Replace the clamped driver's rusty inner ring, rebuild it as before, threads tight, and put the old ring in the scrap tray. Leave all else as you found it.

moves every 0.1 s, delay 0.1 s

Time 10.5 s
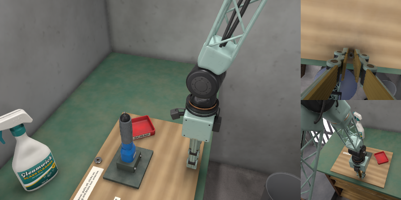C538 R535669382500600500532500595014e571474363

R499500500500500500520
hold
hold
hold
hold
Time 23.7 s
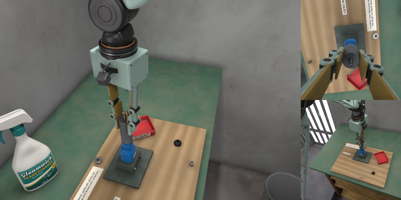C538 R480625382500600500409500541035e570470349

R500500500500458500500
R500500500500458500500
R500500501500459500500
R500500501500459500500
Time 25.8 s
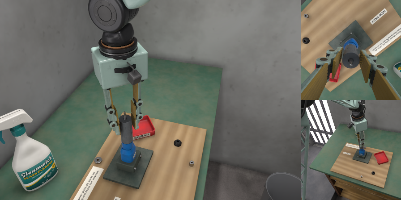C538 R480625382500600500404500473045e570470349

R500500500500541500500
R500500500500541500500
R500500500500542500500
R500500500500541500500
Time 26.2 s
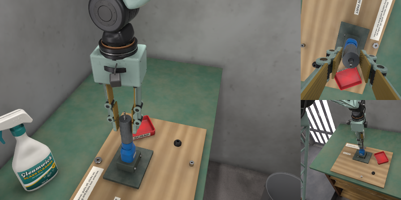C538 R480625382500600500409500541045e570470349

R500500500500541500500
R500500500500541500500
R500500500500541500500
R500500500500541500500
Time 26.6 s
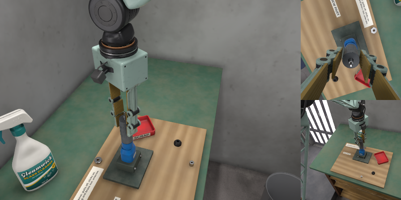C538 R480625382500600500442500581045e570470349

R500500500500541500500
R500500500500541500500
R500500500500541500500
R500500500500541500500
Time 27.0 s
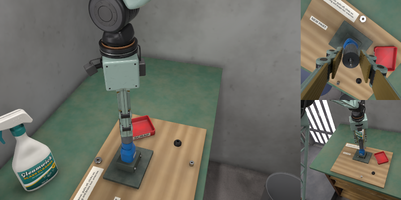C538 R480625382500600500506500600045e570470349

R500500500500541500500
R500500500500541500500
R500500500499541500500
R500500500499541500500
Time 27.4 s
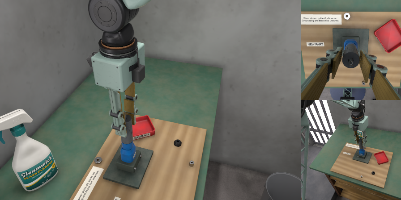C538 R480625382500600500556500583045e570470349

R500500500500541500500
R500500500500541500500
R500500500500541500500
R500500501500541500500
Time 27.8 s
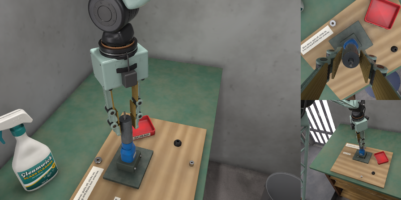C538 R480624382500600500593500537045e570470349

R500500500500541500500
R500500500500541500500
R500500500500541500500
R500500499500541500500
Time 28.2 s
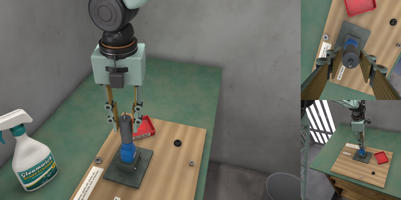C538 R480625382500600500595500470045e570470349

R500500500500541500500
R500500500500541500500
R500500500500541500500
R500500500500541500500
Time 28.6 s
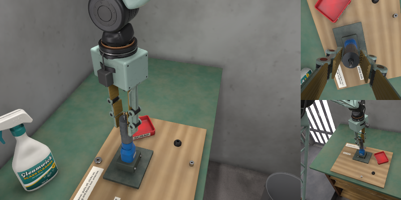C538 R480625382500600500561500421045e570470349

R500500500500541500500
R500500500500541500500
R500500500500541500500
R500500500500538500500
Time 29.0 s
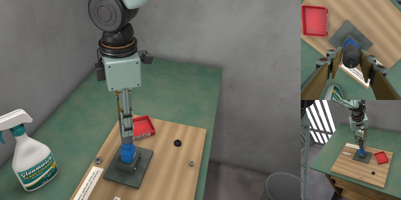C538 R480625382500600500505500400045e570470349

R500500500500524500500
R500500500500509500500
hold
hold
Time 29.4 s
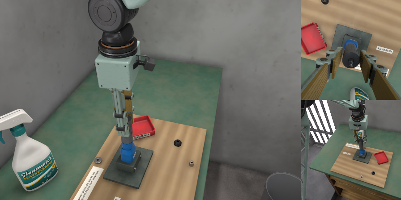C538 R480625382500600500483500401045e570471349

R500500500500499500460
R500500500500496500460
R500500500500482500460
R500500500500468500460
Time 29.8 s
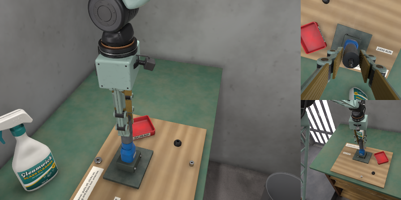C538 R480625382500600500500500400036e570470349

R500500500500460500490
R500500500500458500490
R500500500500458500490
R500500500500459500500
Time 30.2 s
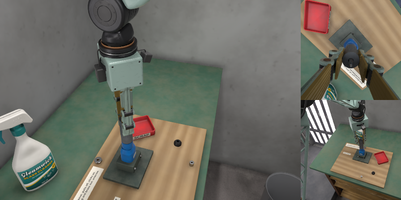C538 R480624382500600500551500414035e570470349

R500500500500459500500
R500500500500459500500
R500500500500459500500
R500500500500459500500
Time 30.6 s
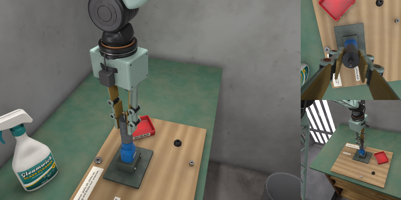C538 R480624382500600500594500465035e570470349

R500500500500459500500
R500500500500459500500
R500500500500459500500
R500500500500458500500
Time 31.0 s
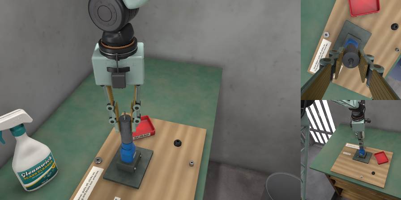C538 R480624382500600500598500517035e570470349

R500500500500458500500
R500500500500459500500
R500500500500459500500
R500500500500459500500
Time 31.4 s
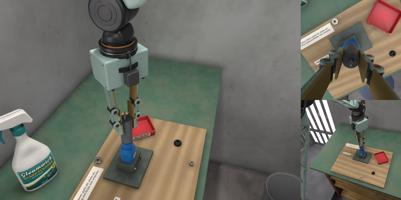C538 R480624382500600500565500576035e570470349

R500500500500459500500
R500500500500459500500
R500500500500459500500
R500500500500459500500
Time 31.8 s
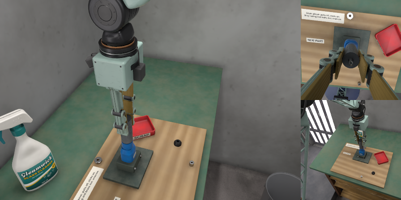C538 R480624382500600500518500598035e570470349

R500500500500459500500
R500500500500459500500
R500500500500458500500
R500500500500458500500
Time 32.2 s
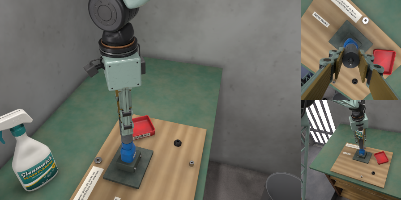C538 R480624382500600500458500591035e570470349

R500500500500459500500
R500500500500459500500
R500500500500459500500
R500500500500459500500
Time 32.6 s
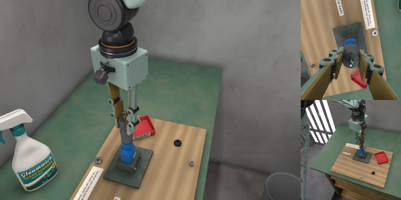C538 R480624382500600500410500544035e570470349

R500500500500459500500
R500500500500459500500
R500500500500459500500
R500500500500459500500
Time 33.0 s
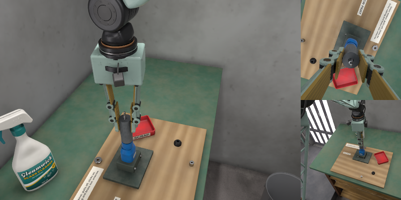C538 R480624382500600500400500493035e570470349

R500500500500458500500
R500500500500458500500
R500500500500459500500
R500500500500459500500
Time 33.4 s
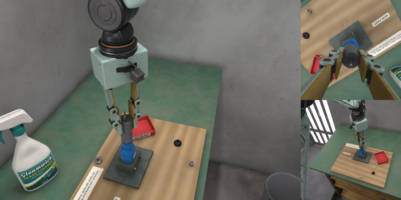C538 R480624382500600500422500437035e570470349

R500500500500462500500
R500500500500476500500
R500500500500491500500
hold
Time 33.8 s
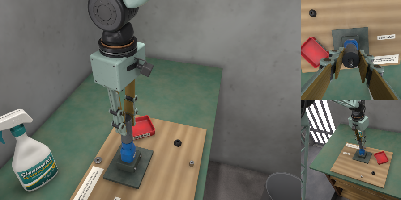C538 R480624382500600500450500413035e570470349

hold
R500500500500500500510
R500500500500504500500
R500500500500518500500
R500500500500532500500
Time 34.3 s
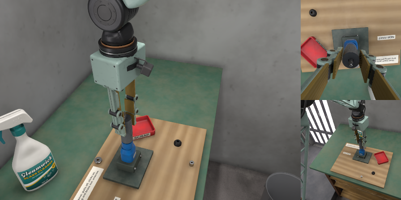C538 R480624382500600500446500416045e570470349

R500500500500540500500
R500500500500542500500
R500500500500541500500
R500500500500541500500
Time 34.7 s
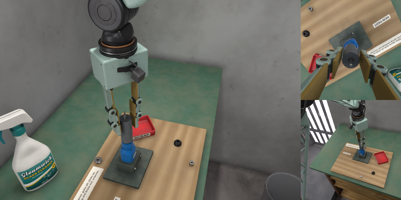C538 R480624382500600500406500466045e570470349

R500500500500541500500
R500500500500541500500
R500500500500541500500
R500500500500541500500
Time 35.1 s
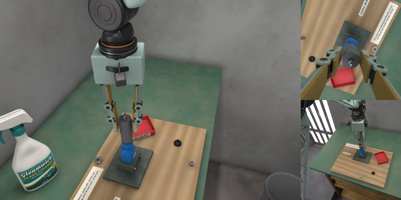C538 R480624382500600500402500518045e570470349

R500500500500541500500
R501500500500541500500
R501500500500541500500
R500500500500541500500
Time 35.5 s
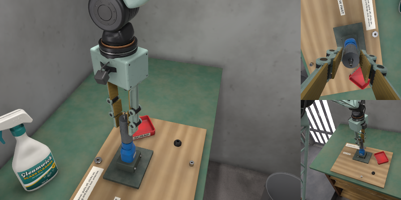C538 R480624382500600500435500576045e570470349

R499500500500541500500
R500500500500541500500
R500500500500541500500
R500500500500541500500
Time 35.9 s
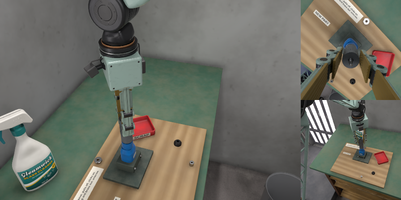C538 R480624382500600500483500599045e570470349

R500500500500541500500
R500500500500541500500
R500500500500541500500
R500500500500541500500
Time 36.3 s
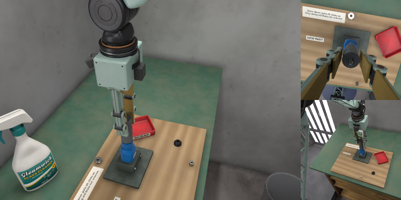C538 R480624382500600500549500587045e570470349

R500500500499541500500
R500500500499541500500
R500500500500542500500
R500500500500541500500
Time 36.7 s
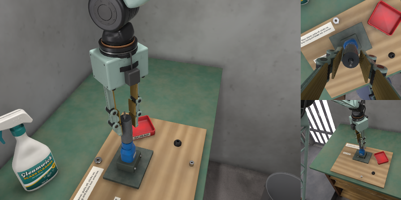C538 R480624382500600500586500551045e570470349

R500500500500541500500
R500500500500541500500
R500500499500541500500
R500500500500541500500
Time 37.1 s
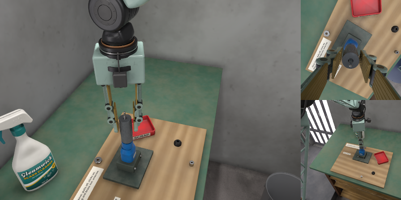C538 R480624382500600500600500492045e570470349

R500500501500541500500
R500500500500541500500
R500500500500541500500
R500500500500541500500
